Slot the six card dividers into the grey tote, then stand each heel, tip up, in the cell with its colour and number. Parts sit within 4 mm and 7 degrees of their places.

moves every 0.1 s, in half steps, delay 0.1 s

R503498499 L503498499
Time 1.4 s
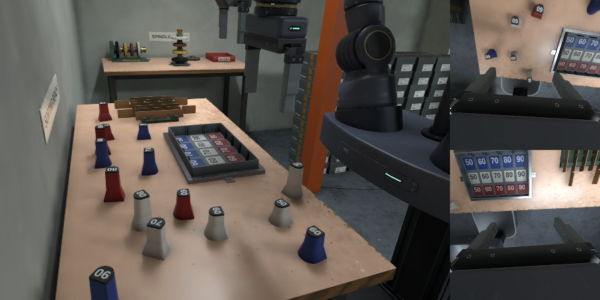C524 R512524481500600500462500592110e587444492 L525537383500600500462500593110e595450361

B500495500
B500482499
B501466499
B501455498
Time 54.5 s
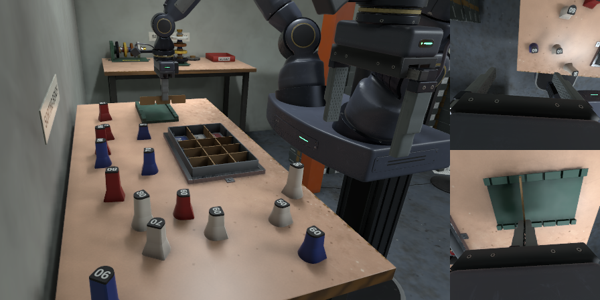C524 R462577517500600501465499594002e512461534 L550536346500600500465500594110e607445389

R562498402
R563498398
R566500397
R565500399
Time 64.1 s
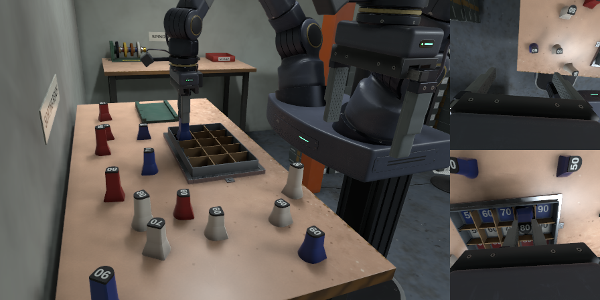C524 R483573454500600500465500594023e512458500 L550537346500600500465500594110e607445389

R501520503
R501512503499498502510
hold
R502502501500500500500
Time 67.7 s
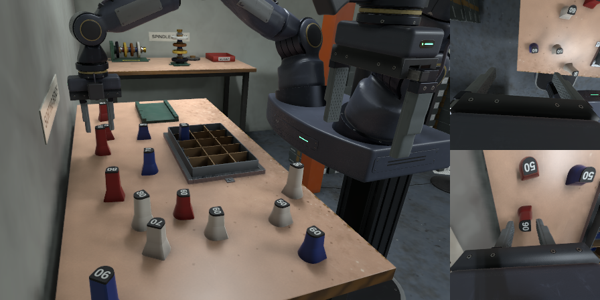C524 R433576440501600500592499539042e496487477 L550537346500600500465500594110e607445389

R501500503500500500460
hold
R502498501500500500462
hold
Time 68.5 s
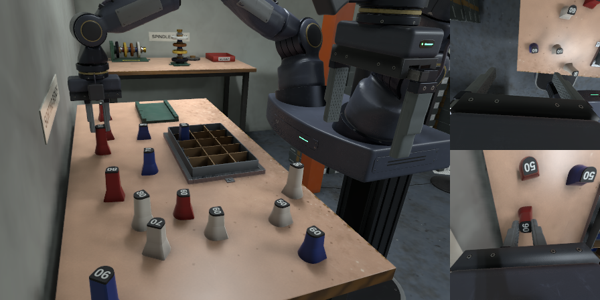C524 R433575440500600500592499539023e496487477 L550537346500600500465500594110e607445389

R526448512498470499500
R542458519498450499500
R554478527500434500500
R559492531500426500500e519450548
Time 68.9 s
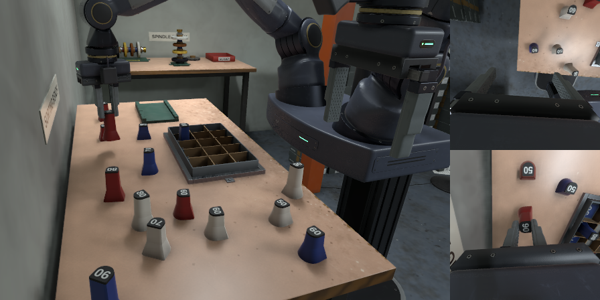C524 R440567443500600500578500563023e500478481 L550537346500600500465500594110e607444389

R563496532500420500500
R565498533500420500500
R566498531500418500500
R564498530500420500500
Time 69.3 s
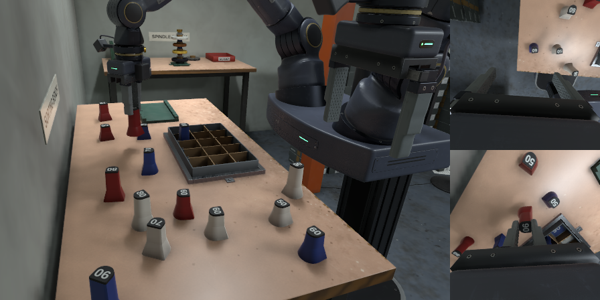C524 R455566451500600500521500598023e506465494 L550537346500600500465500594110e607444389

R563498532500420500500
R565498533500420500500
R563498532501422498500
R565500533502418501500
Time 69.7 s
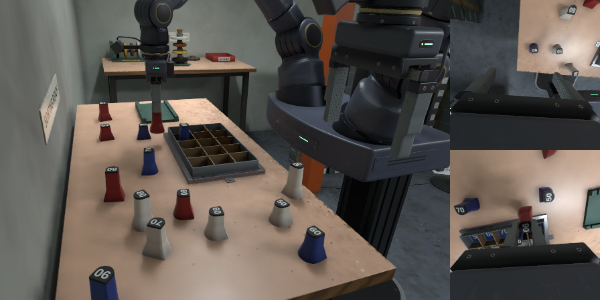C524 R467566457500600499469500595023e509460502 L550537346500600500465500594110e607444389

R564500530500420500500
R566498531500420500500
R565498533500420500500
R563500532500420500500
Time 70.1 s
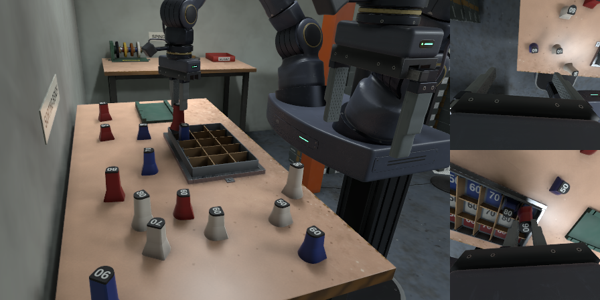C524 R481566464499600499420500561023e514456511 L550537346500600500465500594110e607444389

R565500533500418500500
R566498531502418501500
R564498530502420501500
R556500528501432498500
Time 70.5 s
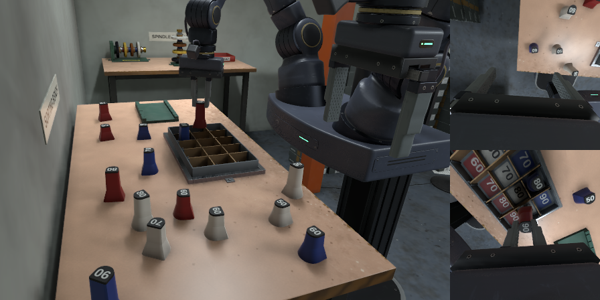C524 R494566470499600499400499504023e519453520 L550536346500600500465500594110e607444389

R547500525501440498500
R531498516500462500500
R517498507500480500500
R507498504
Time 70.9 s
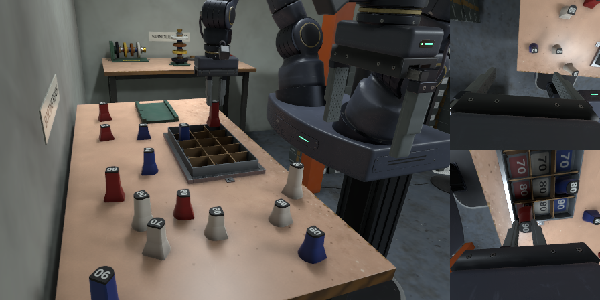C524 R503567475500600499405500467023e523451525 L550536346500600500465500594110e607444389

R503500503500498500500
hold
R500498500
R500498500
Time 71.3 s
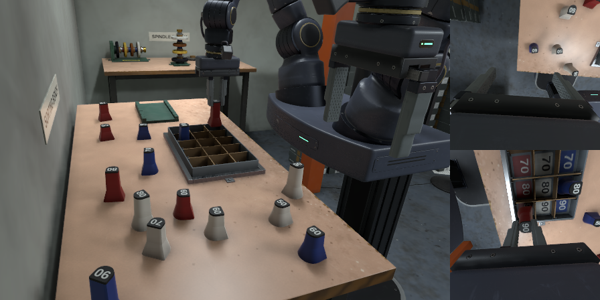C524 R503567475500600500406500465023e523451525 L550536346500600500465500594110e607444389

R500504500
R501510498
R503518499500502500500
R502528501
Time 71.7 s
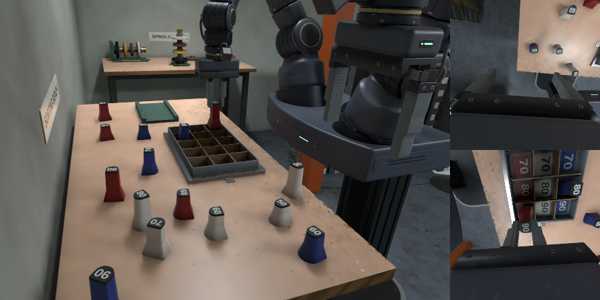C524 R503568474500600500406500466023e522451524 L550536346500600500465500594110e607444389

R501530503
R502528501
R502520501
R502512501500500500511
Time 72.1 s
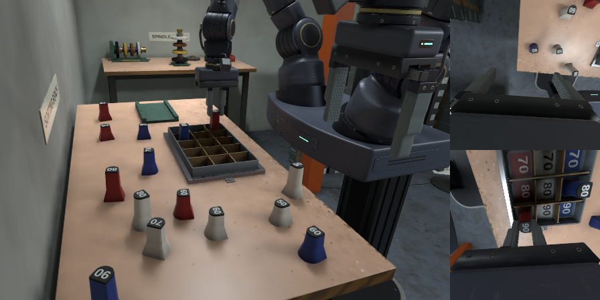C524 R503575475500600500406500466023e518454521 L550536346500600500465500594110e607444389

R499504502
hold
R502500501
R502500501
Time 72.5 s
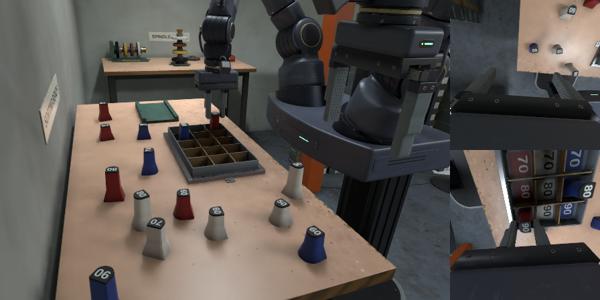C524 R503576475500600500406500466034e516454520 L550536346500600500465500594110e607444389

hold
hold
R502490501
R502480501
R499470502
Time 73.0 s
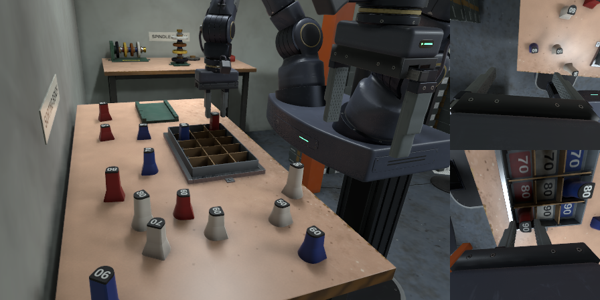C524 R503575474500600500406500466034e517454520 L550537346500600500465500594110e607444389

R497466501500500500509
R484476499
R463492497
R433504494
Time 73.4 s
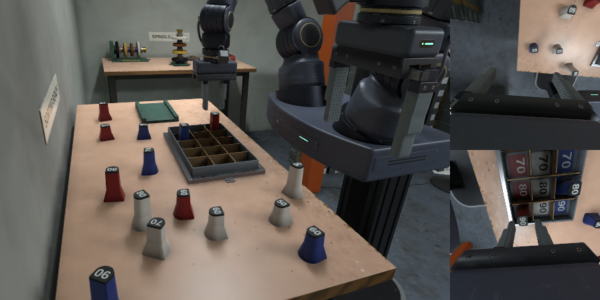C524 R501569474500600500406500466043e521452523 L550536346500600500465500594110e607444389

R409508490500502500500e453532496
R394514490e444540493
R390518489499502502500e441546488
R386522490499502502500
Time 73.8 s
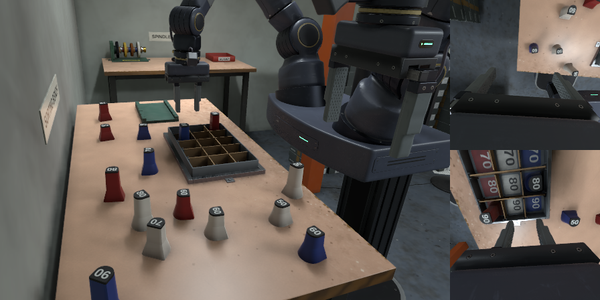C524 R480572472501600500406500467043e511458522 L550536346500600500465500594110e607445389

R388522490499502502500
R404520491499502502500
R423516493499502502500
R451508495
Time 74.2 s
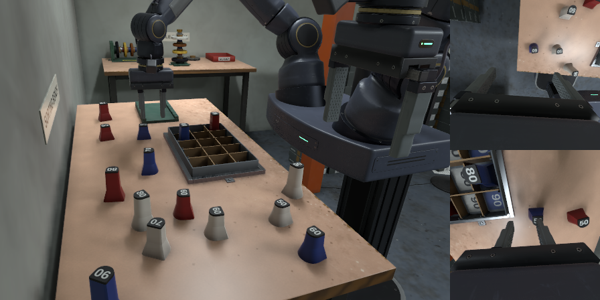C524 R458576469500600499405500469043e499470518 L550536346500600500465500594110e607444389

R475504499
hold
hold
hold
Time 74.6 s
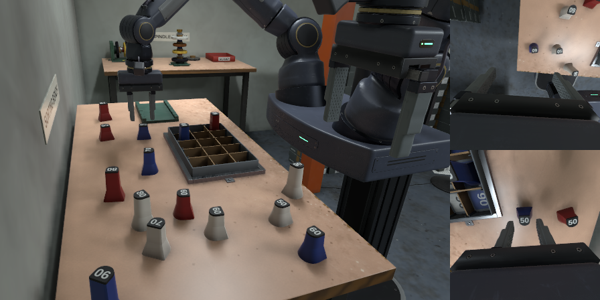C524 R453578469500600499405500469043e496474517 L550536346500600500465500594110e607444389

hold
hold
R503498499
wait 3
R501506503500502500500
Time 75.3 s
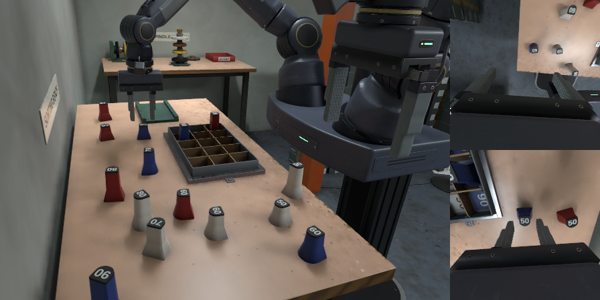C524 R453577468500600499405500469043e496473517 L550536346500600500465500594110e607444389

R501514503
R501520503502502501500
R502520501
R502516501
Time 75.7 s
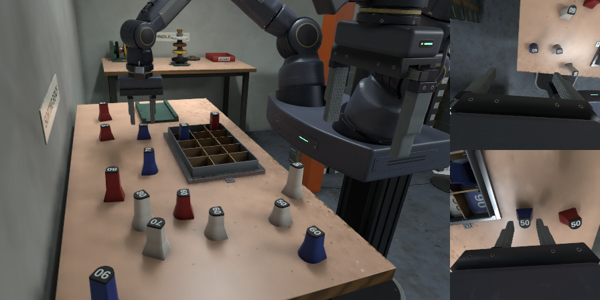C524 R453581469500600500404500470043e495475516 L550536346500600500465500594110e607444389

R501510503500500500460
R501504503500500500460
R502500501500500500460
hold
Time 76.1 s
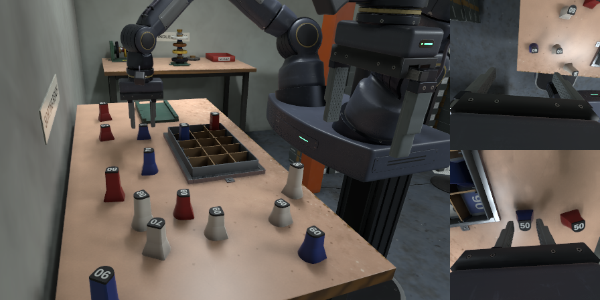C524 R453583469500600500404500470043e494476515 L550536346500600500465500594110e607444389

hold
R501498503500500500473
hold
R500490500
R503478499
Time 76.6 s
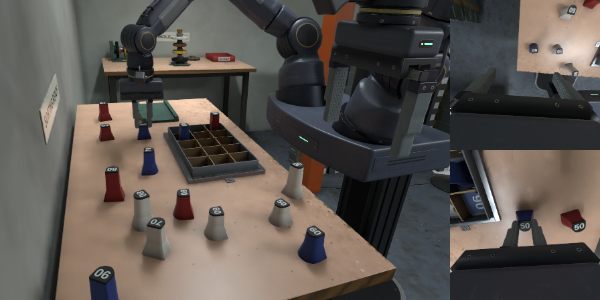C524 R453583469500600500404500470023e494476515 L550536346500600500465500594110e607444389

R506460494500506500500
R516450484500514500500
R536458459500534500500
R556478436500556500500
